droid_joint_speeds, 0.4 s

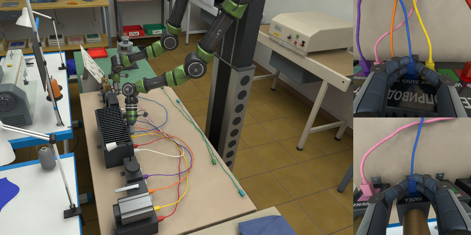R joints 20 9 63 -35 -61 -94, 484 -408 850, 6 11 -99, 0 99 11, 8, tips 0 -14 145, 12 9 146, -12 13 147. L joints -27 19 52 -33 -78 -66, 526 47 865, 3 -14 -99, 23 96 -13, 8, tips 0 12 144, 12 -12 146, -12 -14 147. Torso joints 845. Base. Camera 822 1160 1768, -37 -73 -58, -90 43 4

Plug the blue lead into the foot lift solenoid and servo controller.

[0.01, -0.09, 0.24, 0.04, -0.14, -0.09, 0.82, 0.000, -0.052, 0.018, 0.000, 0.047, 0.013, 0.000, 0.051, 0.013, -0.01, -0.11, 0.29, 0.02, -0.17, -0.08, 0.81, 0.000, 0.056, 0.018, 0.000, -0.045, 0.010, 0.000, -0.047, 0.012, 0.000, -0.001, 0.000, -0.001]
